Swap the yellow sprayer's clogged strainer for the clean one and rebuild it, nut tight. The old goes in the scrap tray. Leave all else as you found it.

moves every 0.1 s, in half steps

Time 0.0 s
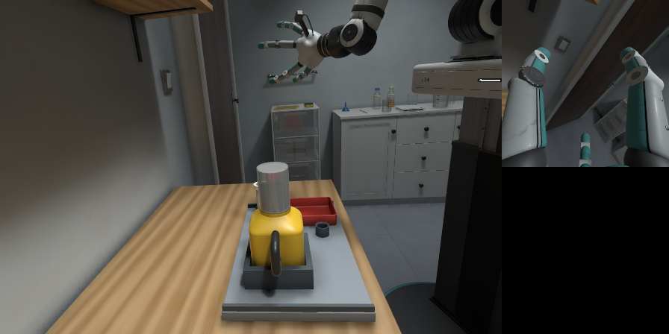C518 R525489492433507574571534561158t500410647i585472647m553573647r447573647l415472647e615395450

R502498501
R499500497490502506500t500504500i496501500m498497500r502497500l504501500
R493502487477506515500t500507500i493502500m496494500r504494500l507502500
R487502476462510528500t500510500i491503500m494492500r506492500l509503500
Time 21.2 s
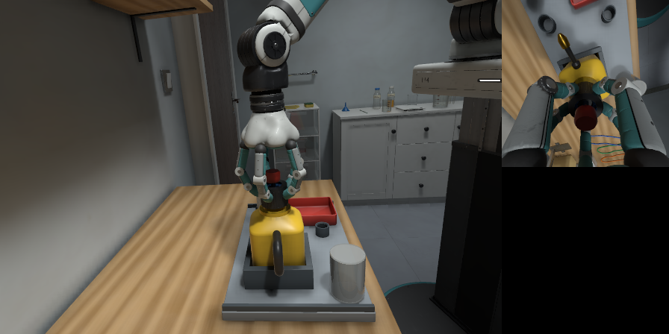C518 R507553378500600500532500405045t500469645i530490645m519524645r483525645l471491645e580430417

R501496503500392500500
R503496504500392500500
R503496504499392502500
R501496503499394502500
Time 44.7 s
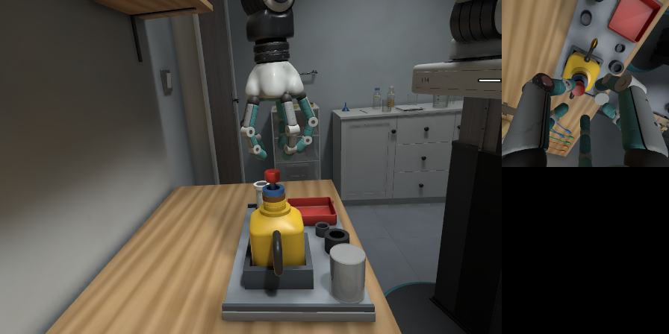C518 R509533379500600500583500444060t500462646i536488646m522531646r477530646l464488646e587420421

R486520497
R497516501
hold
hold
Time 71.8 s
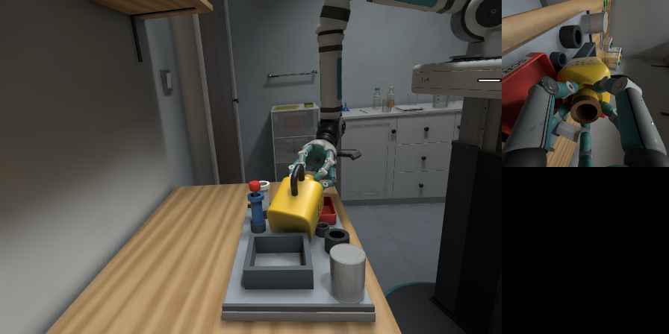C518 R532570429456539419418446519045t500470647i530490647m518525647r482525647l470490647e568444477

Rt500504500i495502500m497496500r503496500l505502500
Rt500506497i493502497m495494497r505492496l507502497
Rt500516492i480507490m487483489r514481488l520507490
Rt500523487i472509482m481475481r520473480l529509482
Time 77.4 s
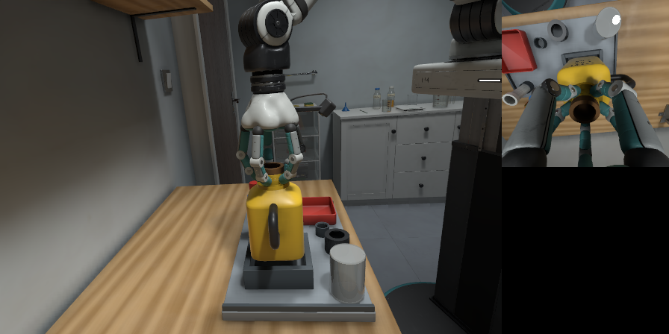C518 R507545377499600499409499458037t500474645i524492645m515521646r484522646l475492645e583425418

R501496503500500500500
hold
hold
R504498502
hold
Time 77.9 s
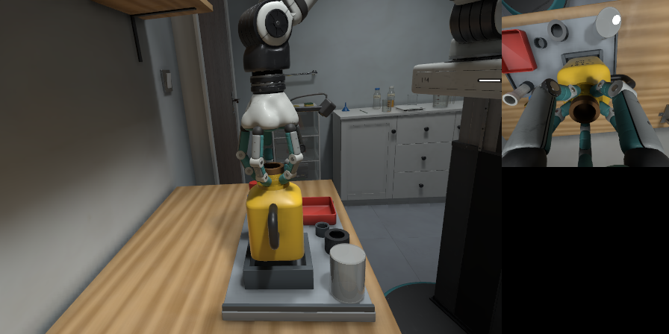C518 R507545377499600499409499458037t500474645i524492645m515521646r484522646l475492645e583426418

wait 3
R502496505
hold
hold
R501496503
hold
hold
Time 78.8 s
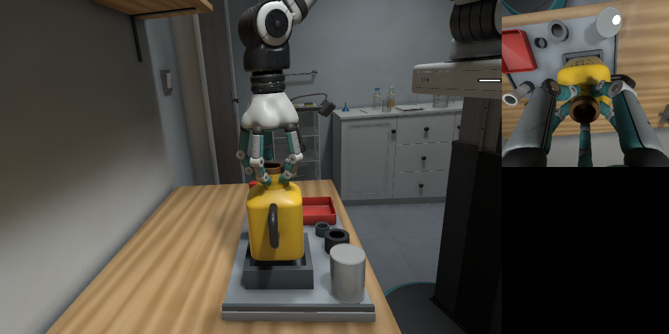C518 R507545378499600499409499458037t500474645i524492645m515521646r484522646l475492645e583425418

R503498504
R503500504
R503504504
R501506503
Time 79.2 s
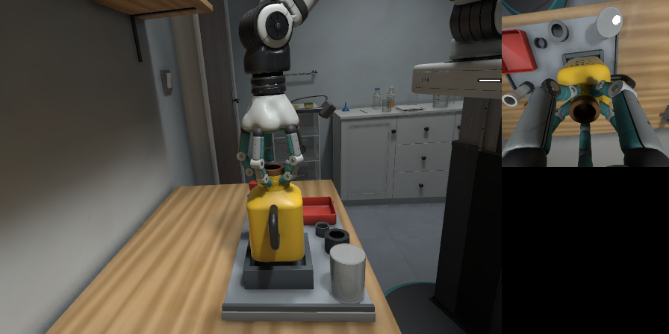C518 R507546378499600499409499458037t500474645i524492645m515521646r484522646l475492645e583426418

R501508503
R501506503t499526485i469510480m475474476r525469473l534509477
R503506504
R501508503
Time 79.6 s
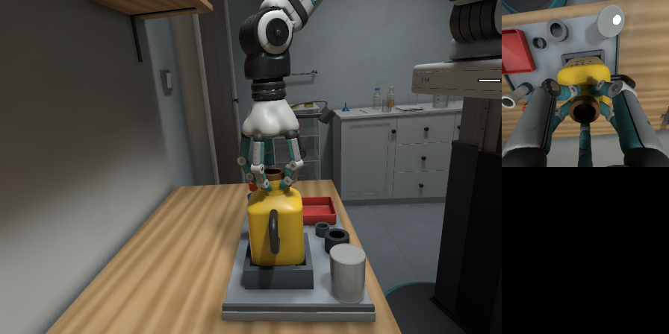C518 R507548378499600499409499458037t500474645i524493645m515521646r484522646l475492645e582427418

R501508503
R501508503
R503508504
R503508504
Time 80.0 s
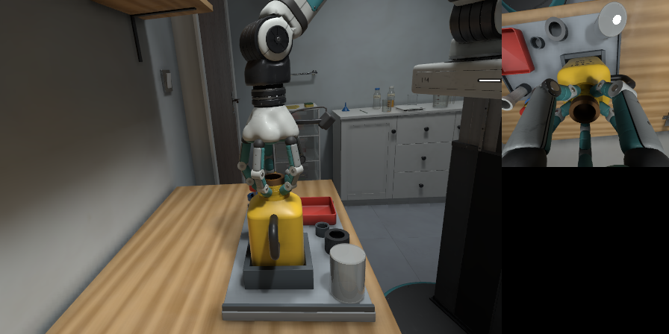C518 R507551378499600499409499458037t500474646i524493645m515521646r484522646l475492645e581428418

R502506501
R502506501
R502508501
R501508503
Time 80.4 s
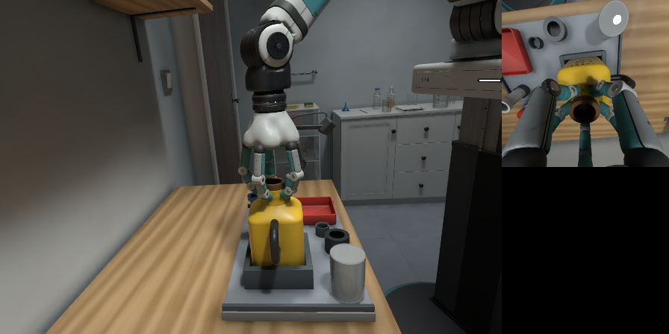C518 R507553378499600499409499458037t500474646i524493645m515521646r484522646l475492645e581429417

R501508503
R503506504
R503508504
R503508504t499526485i470509480r526470472l534510476
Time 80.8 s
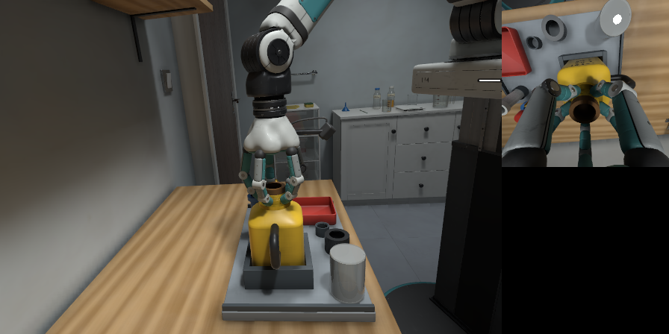C518 R507555378499600499409499458037t500474646i524493645m515521646r484522646l475492645e580430417

R501508503
R501506503
R501506503
R502508501
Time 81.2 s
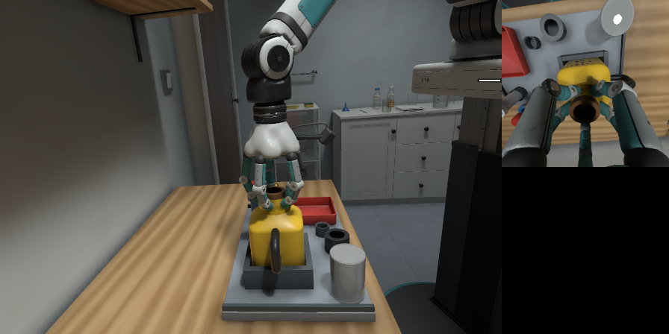C518 R507557378499600499409499458037t500474645i524492645m515521646r484522646l475492645e579432417

R502506501
hold
hold
R501498503500502500500t499520490i476507487m481478483r520476481l527507484
R501498503500504500500t500507497i491503497m493492496r508491495l510503496
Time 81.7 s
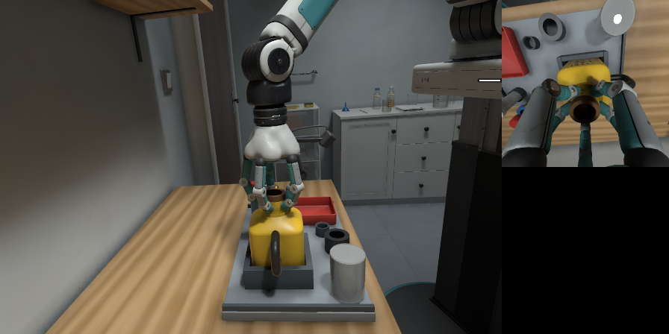C518 R507558378499600499409499459037t500474646i524492645m515521646r484522646l475492645e579433416

R503498504500504500500t500499500i500501500m499500500r500500501l500500501
Ri500500499m500501500r499500500l499500500
Ri500500499r500500499
Rt500500499i500500499m500500499r500500499l500500499
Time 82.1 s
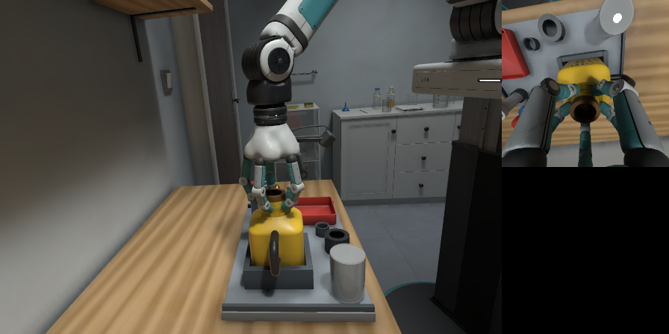C518 R507558378499600500408499460042t500472646i526492646m517523646r483524647l472492646e579432416

Rt500498499i502499499m501502499r499502499l498499499
R501496503t500493500i506498500m503505500r497505500l494497500
R501482503500498500500t500493500i508497501m504506500r496506500l493497500
R499468502501496498500t500495501i506498502m503504501r497504501l496498501
